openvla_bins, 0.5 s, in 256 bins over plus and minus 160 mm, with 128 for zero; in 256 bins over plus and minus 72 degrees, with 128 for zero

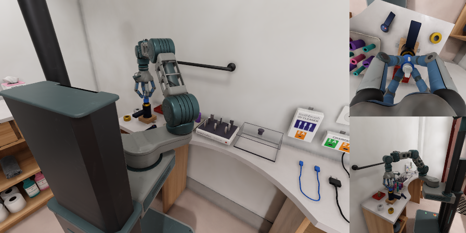R -187 -137 1034, -1 88 47, -40 -43 81, 29, tips 0 -24 157, 23 0 157, 0 24 158, -25 0 157. Base. Camera 1351, 1 -88 -47

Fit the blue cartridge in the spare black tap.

128 135 132 129 126 127 22 128 128 128 128 128 128 128 128 128 128 128 128 128 128 128
